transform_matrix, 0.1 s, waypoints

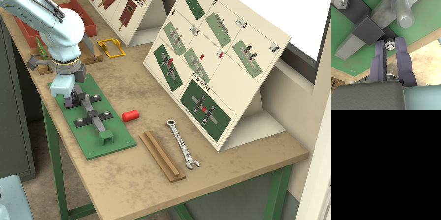R 347 264 947, 1 0 -100, -50 -87 -1, 12. Camera 111 -741 1667, 36 72 -60, 90 -43 2
matrix: 0.866 -0.500 0.008 0.347 -0.500 -0.866 0.005 0.264 0.005 -0.009 -1.000 0.947; gripper: 0.012

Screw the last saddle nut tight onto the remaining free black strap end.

matrix: 0.696 -0.718 0.002 0.348 -0.718 -0.696 0.003 0.262 -0.001 -0.004 -1.000 0.947; gripper: 0.000
